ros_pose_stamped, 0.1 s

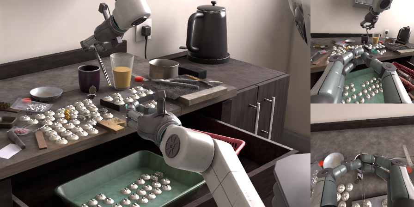R 656 -624 141, 55 -57 -61, -72 -69 0, 0, tips 0 -10 129, 12 7 131, -12 6 130. L 496 -234 106, 44 -90 -2, -90 -44 0, 0, tips 0 5 145, 12 -5 146, -12 -4 146. Camera 441 863 540, 2 -93 -36, -100 -3 2
right_pose: {position: {x: 0.6558, y: -0.6240, z: 0.1413}, orientation: {x: 0.824, y: -0.353, z: 0.407, w: 0.172}}
right_gripper: {position: 0.0000}
right_thumb: {thumb_x: 0.0000, thumb_y: -0.0097, thumb_z: 0.1292}
right_index: {index_x: 0.0115, index_y: 0.0066, index_z: 0.1306}
right_middle: {middle_x: -0.0115, middle_y: 0.0065, middle_z: 0.1300}
left_pose: {position: {x: 0.4964, y: -0.2335, z: 0.1056}, orientation: {x: 0.606, y: -0.376, z: 0.595, w: 0.370}}
left_gripper: {position: 0.0000}
left_thumb: {thumb_x: 0.0000, thumb_y: 0.0054, thumb_z: 0.1451}
left_index: {index_x: 0.0115, index_y: -0.0049, index_z: 0.1462}
left_middle: {middle_x: -0.0115, middle_y: -0.0038, middle_z: 0.1459}

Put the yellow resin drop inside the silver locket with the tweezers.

right_pose: {position: {x: 0.6831, y: -0.6149, z: 0.1422}, orientation: {x: 0.852, y: -0.265, z: 0.431, w: 0.137}}
right_thumb: {thumb_x: 0.0000, thumb_y: -0.0065, thumb_z: 0.1273}
right_index: {index_x: 0.0115, index_y: 0.0038, index_z: 0.1289}
right_middle: {middle_x: -0.0115, middle_y: 0.0036, middle_z: 0.1283}
left_thumb: {thumb_x: 0.0000, thumb_y: 0.0034, thumb_z: 0.1443}
left_index: {index_x: 0.0115, index_y: -0.0044, index_z: 0.1453}
left_middle: {middle_x: -0.0115, middle_y: -0.0027, middle_z: 0.1452}
